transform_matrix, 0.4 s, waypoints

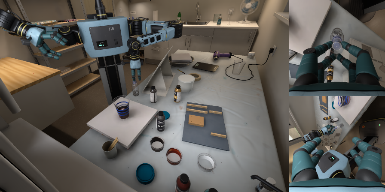R 314 -257 426, 8 76 -65, -28 -61 -75, 74, tips 18 -45 131, 19 45 131, -19 45 131, -19 -45 131. L 321 123 174, 0 0 -100, -94 34 0, 15, tips 19 15 130, 19 -15 130, -19 -6 131, -19 4 131. Base. Camera 1125 -91 602, -78 25 -57, 34 94 -6
right matrix: 0.958 -0.277 0.079 0.314 -0.238 -0.607 0.758 -0.257 -0.162 -0.745 -0.647 0.426; gripper: 0.074; thumb: 0.018 -0.045 0.131; index: 0.019 0.045 0.131; middle: -0.019 0.045 0.131; ring: -0.019 -0.045 0.131
left matrix: -0.337 -0.941 0.003 0.321 -0.941 0.337 0.000 0.123 -0.001 -0.003 -1.000 0.174; gripper: 0.015; thumb: 0.019 0.015 0.130; index: 0.019 -0.015 0.130; middle: -0.019 -0.006 0.131; ring: -0.019 0.004 0.131
base: 0.000 0.000 0.000

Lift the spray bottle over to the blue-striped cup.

right matrix: 0.844 -0.532 0.067 0.344 -0.325 -0.409 0.853 -0.256 -0.427 -0.741 -0.518 0.394; gripper: 0.075; thumb: 0.018 -0.046 0.131; ring: -0.019 -0.046 0.131
left matrix: -0.305 -0.953 0.002 0.368 -0.953 0.305 0.002 0.086 -0.002 -0.001 -1.000 0.258; gripper: 0.000; thumb: 0.019 0.002 0.125; index: 0.019 0.005 0.121; middle: -0.019 0.016 0.118; ring: -0.019 -0.018 0.118
